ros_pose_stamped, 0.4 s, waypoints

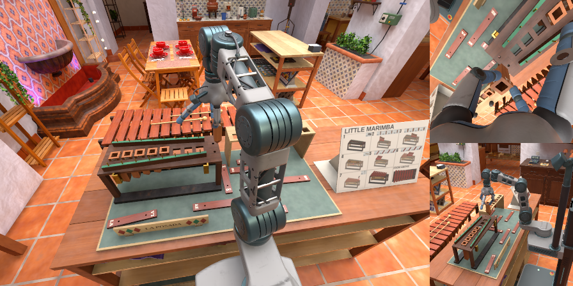R 544 79 340, 0 -1 -100, 100 0 0, 33, tips 0 -13 158, 126 0 136, 0 39 158, -126 0 136. Base. Head -8 43. Camera 22 152 723, 73 -10 -68, -14 -99 0
pose: {position: {x: 0.5437, y: 0.0789, z: 0.3396}, orientation: {x: 0.707, y: 0.707, z: -0.001, w: 0.003}}
gripper: {position: 0.0331}
thumb: {thumb_x: 0.0000, thumb_y: -0.0128, thumb_z: 0.1576}
index: {index_x: 0.1261, index_y: 0.0000, index_z: 0.1357}
middle: {middle_x: 0.0000, middle_y: 0.0393, middle_z: 0.1582}
ring: {ring_x: -0.1261, ring_y: 0.0000, ring_z: 0.1357}
base: {forward: 0.0000, left: 0.0000, turn_left: 0.000}
head: {pan: -0.138, tilt: 0.749}

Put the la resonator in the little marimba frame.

pose: {position: {x: 0.5415, y: 0.2436, z: 0.3303}, orientation: {x: 0.706, y: 0.708, z: 0.000, w: 0.001}}
gripper: {position: 0.0184}
thumb: {thumb_x: 0.0000, thumb_y: -0.0063, thumb_z: 0.1548}
index: {index_x: 0.1262, index_y: 0.0000, index_z: 0.1357}
middle: {middle_x: 0.0000, middle_y: 0.0282, middle_z: 0.1556}
ring: {ring_x: -0.1262, ring_y: 0.0000, ring_z: 0.1357}
base: {forward: 0.0001, left: 0.0000, turn_left: 0.000}
